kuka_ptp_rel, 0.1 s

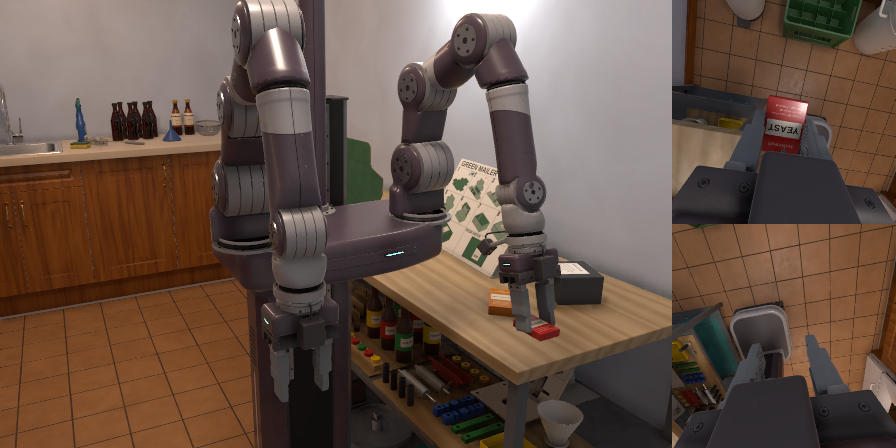R joints 6 26 11 124 0 19 -6, 373 -219 162, -1 0 -100, 0 -100 0, 50. L joints 7 2 45 117 73 2 -80, 374 220 160, 26 0 -96, 0 -100 0, 44. Torso joints 762. Base. Camera 1034 -494 602, -86 43 -28, 45 89 -1

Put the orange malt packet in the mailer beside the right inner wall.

R: PTP_REL {A1 0.03, A2 0.10, A3 -0.02, A4 -0.11, A5 0.02, A6 0.06, A7 -0.05}
L: PTP_REL {A1 -0.07, A2 0.20, A3 -0.19, A4 0.01, A5 0.01, A6 -0.03, A7 0.05}
L: GRIP(38.9)
SET_base({forward -8.3, left -6.4, turn_left 2.21})
